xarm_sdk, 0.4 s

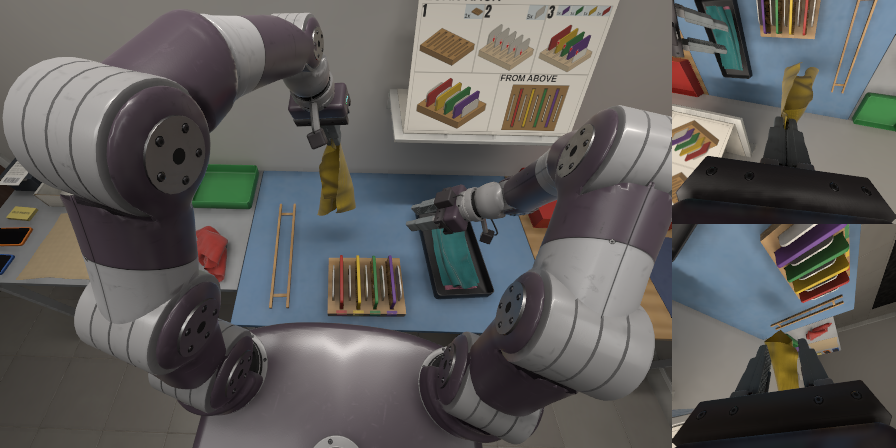R 422 -154 1089, 22 65 -73, -95 31 -1, 39. L 481 48 1271, 30 -20 -93, 9 98 -18, 6. Base. Head 5 57. Camera 12 5 1678, 54 4 -84, 8 -100 0
right.set_servo_cartesian([421.8, -154.0, 1089.5, -179.0, 43.4, -107.2])
right.set_gripper_position(357)
left.set_servo_cartesian([480.7, 48.3, 1270.7, -169.3, 18.1, 178.2])
left.set_gripper_position(52)
base.move(0.0, 0.0, 0.0)
head.move(4.6, 57.2)

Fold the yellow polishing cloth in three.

right.set_servo_cartesian([421.2, -153.6, 1088.2, -179.3, 43.9, -107.4])
left.set_servo_cartesian([480.7, 45.7, 1270.8, -162.2, 13.0, 194.7])
left.set_gripper_position(1)
base.move(0.0, -0.1, 0.0)
head.move(4.7, 57.2)
